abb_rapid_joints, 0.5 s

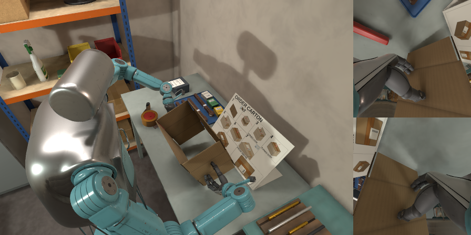R joints 37 21 -17 79 82 -101 110, 468 -105 955, -16 99 0, -14 -2 -99, 75, tips 16 -1 124, 21 91 125, 4 87 125. L joints 60 68 -81 97 132 -54 99, 420 207 949, 9 -100 -1, 15 0 99, 69, tips 16 -3 124, 21 -88 125, 4 -87 125. Torso joints 348. Base. Camera 192 -570 1795, 19 69 -70, 96 -29 -2
T_ROB_R: MoveAbsJ [36.8,20.9,-17.1,78.6,82.0,-101.0,109.6], vmax, fine, tool0;
T_ROB_R: g_MoveTo 75.2;
T_ROB_R: Set_thumb [16.0,-1.3,123.8];
T_ROB_R: Set_index [21.0,90.7,124.9];
T_ROB_R: Set_middle [4.3,87.3,125.4];
T_ROB_L: MoveAbsJ [59.6,67.6,-80.6,96.7,132.4,-53.7,99.4], vmax, fine, tool0;
T_ROB_L: g_MoveTo 68.7;
T_ROB_L: Set_thumb [15.6,-3.5,124.4];
T_ROB_L: Set_index [21.4,-87.6,125.4];
T_ROB_L: Set_middle [4.0,-86.8,124.9];
Set_torso [347.7];
Set_base [0.0,0.0,0.0];

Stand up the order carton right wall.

T_ROB_R: MoveAbsJ [39.2,19.2,-24.6,73.3,89.2,-101.2,129.2], vmax, fine, tool0;
T_ROB_R: g_MoveTo 64.0;
T_ROB_R: Set_thumb [14.4,7.4,124.1];
T_ROB_R: Set_index [21.0,87.2,125.5];
T_ROB_R: Set_middle [4.3,87.2,125.4];
T_ROB_L: MoveAbsJ [64.8,55.2,-82.9,69.3,138.9,-83.4,103.1], vmax, fine, tool0;
T_ROB_L: g_MoveTo 69.6;
T_ROB_L: Set_thumb [16.3,-3.9,124.4];
T_ROB_L: Set_index [21.4,-87.4,125.4];
T_ROB_L: Set_middle [4.1,-88.8,125.9];
